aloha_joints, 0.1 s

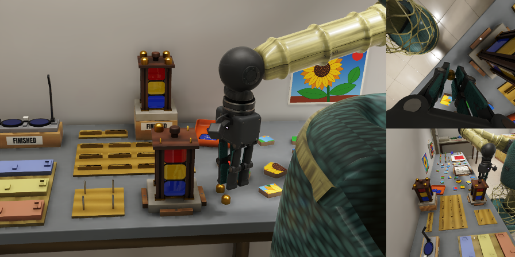R joints 113 19 81 124 108 77 -12, 479 113 892, 0 0 -100, 92 40 0, 16. Torso joints 482. Base. Camera -481 383 1426, 90 -17 -40, -17 -98 3
[1.966, 0.330, 1.414, 2.162, 1.876, 1.345, -0.217, 0.15, 0.482, 0.000, 0.000, 0.000]

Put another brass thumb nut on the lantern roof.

[1.955, 0.336, 1.490, 2.136, 1.911, 1.418, -0.662, 0.07, 0.482, 0.000, 0.000, 0.000]
